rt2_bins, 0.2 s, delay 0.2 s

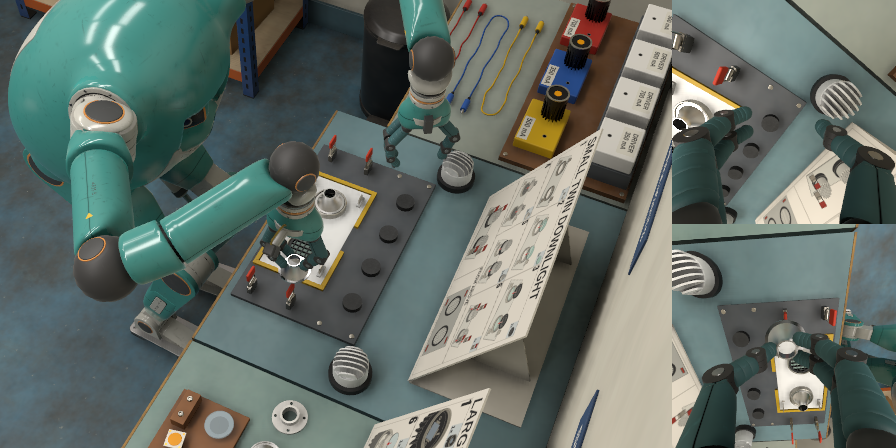R 482 -266 119, -1 -1 -100, -100 0 1, 16, tips 0 -16 145, 12 18 146, -12 17 147. L 569 52 92, 0 0 -100, 86 52 0, 69, tips 0 44 145, 12 -43 147, -12 -43 147. Base. Camera 878 -997 1347, -24 54 -81, 90 43 2

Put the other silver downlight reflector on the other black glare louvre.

0 120 153 111 126 128 128 253 128 128 128 128 128 128 128 128 128 144 143 123 128 126 144 114 128 128 128 128 128 128 128 128 128 128 128 128
